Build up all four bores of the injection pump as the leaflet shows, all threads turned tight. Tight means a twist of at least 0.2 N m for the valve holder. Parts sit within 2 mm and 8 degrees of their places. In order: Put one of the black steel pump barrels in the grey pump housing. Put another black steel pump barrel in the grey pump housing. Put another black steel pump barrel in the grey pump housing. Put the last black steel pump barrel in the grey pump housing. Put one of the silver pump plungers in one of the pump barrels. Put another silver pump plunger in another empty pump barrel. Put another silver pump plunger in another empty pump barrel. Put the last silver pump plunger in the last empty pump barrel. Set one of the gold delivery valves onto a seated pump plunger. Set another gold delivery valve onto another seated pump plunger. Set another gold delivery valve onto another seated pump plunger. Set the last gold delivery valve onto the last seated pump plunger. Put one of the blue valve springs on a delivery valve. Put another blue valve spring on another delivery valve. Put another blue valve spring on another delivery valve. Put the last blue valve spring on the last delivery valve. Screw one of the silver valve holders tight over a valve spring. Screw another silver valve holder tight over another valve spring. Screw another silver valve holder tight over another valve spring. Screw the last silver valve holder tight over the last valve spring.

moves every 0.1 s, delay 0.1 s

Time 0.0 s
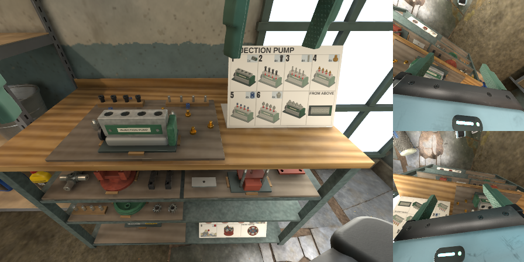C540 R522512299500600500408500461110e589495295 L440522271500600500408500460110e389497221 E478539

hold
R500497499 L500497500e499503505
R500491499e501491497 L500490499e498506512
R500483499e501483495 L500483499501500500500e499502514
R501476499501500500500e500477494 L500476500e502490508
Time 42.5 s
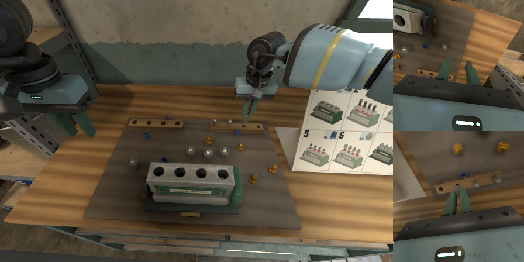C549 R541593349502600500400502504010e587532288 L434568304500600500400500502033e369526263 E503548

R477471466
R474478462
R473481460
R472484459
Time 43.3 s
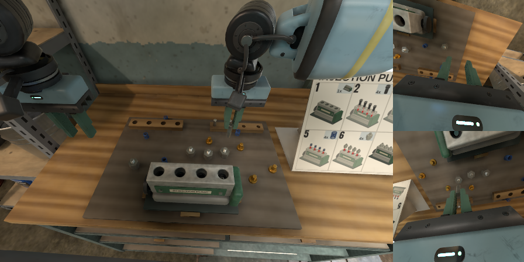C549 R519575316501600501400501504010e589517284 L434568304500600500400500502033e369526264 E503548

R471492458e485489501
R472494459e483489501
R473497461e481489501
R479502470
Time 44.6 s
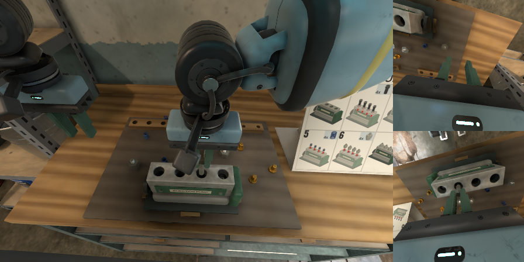C549 R501576291500600501400500504010e577511285 L434568304500600500400500503033e369526264 E503548

R500516500
R500516500
R500514500
R500510500
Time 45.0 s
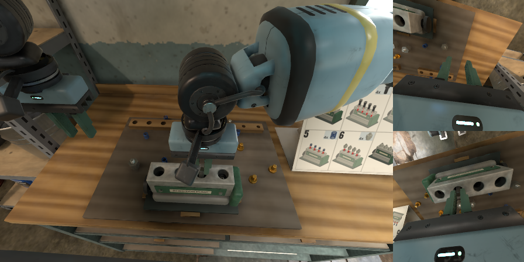C549 R501583291500600501400500504010e577515287 L434568304500600500400500502033e369526264 E503548

R500505500
hold
hold
hold
R500500500500500500512
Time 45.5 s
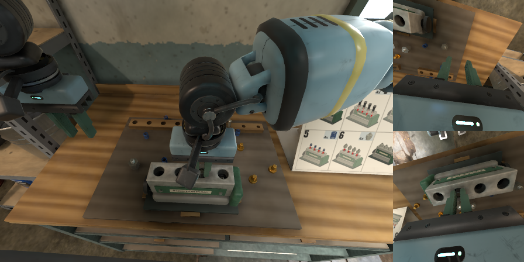C549 R501585291500600501400500504010e576516287 L434568304500600500400500502033e369526264 E503548

hold
hold
hold
hold
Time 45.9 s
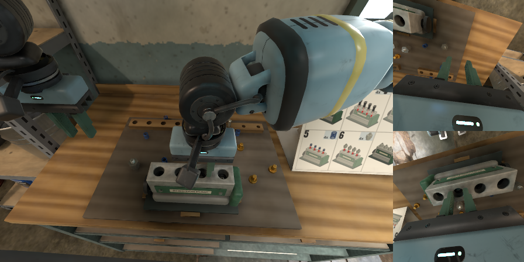C549 R501585291500600501400500504022e576516287 L434568304500600500400500502033e369526264 E503548

hold
hold
R505493511500500500503
R510487523e509495496
R516490536e512497496
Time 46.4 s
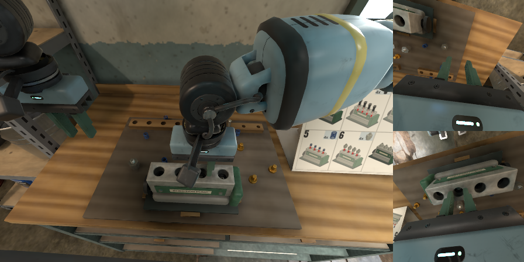C549 R502584292501600501400500504024e577516287 L434568304500600500400500502033e369526264 E503548

R521497546
R523502551
R523506551
R523508550
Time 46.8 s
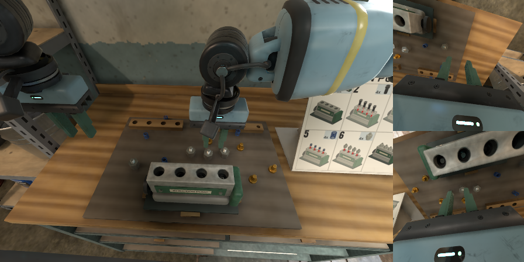C549 R510582311500600500400500504025e582518286 L434568304500600500400500503033e369526264 E503548

R523509549
R522511549e496512504
R522514549e492511505
R521519548
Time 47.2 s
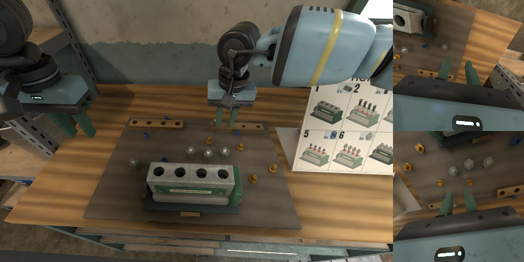C549 R520586332501600500400501504025e583524288 L434568304499600500400499502033e369526264 E503548

R519523544
R513526531
R507524517
R502515507
